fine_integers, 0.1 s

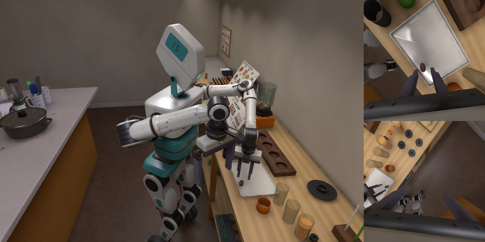R 430 -360 361, 0 0 -100, -42 -91 0, 128. L 460 -12 71, 0 0 -100, 99 17 0, 42. Base. Camera 651 -913 932, -46 73 -51, 85 52 -2
43028,-35958,36118,30648,-6740,13,12800,46003,-1229,7113,-20188,-24026,-22,4248,0,0,0

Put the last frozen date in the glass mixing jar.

43034,-35957,36117,30648,-6738,14,12800,45863,-1241,5413,-20187,-24016,-15,4248,-14,1,2
